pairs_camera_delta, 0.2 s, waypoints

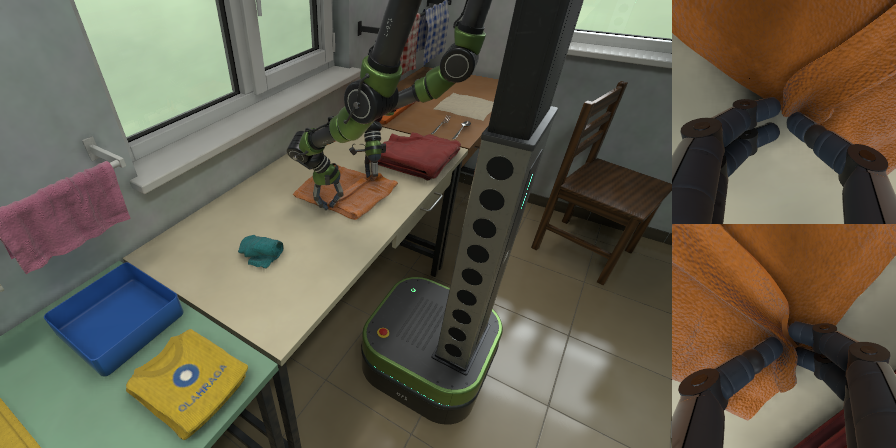R 136 -180 1522, 3 76 65, -14 -64 76, 5, tips 0 -10 143, 12 12 146, -12 13 146. L -26 -69 1389, 5 79 61, 99 -10 5, 5, tips 0 11 145, 12 -11 147, -12 -10 146. Base. Camera 979, -3 -78 -62

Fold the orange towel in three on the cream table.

R: position x=+0 y=-2 z=+3 rotation rx=+0.4 ry=-0.1 rz=+0.1 grip=+22 thumb thumb_x=+0 thumb_y=-15 thumb_z=+3 index index_x=+0 index_y=+8 index_z=+1 middle middle_x=+0 middle_y=+7 middle_z=+1 | L: position x=-4 y=+0 z=+0 rotation rx=+0.1 ry=-0.3 rz=+0.4 grip=+15 thumb thumb_x=+0 thumb_y=+11 thumb_z=+2 index index_x=+0 index_y=-4 index_z=+0 middle middle_x=+0 middle_y=-5 middle_z=+0 | base forward=+0 left=+0 turn_left=+0.0
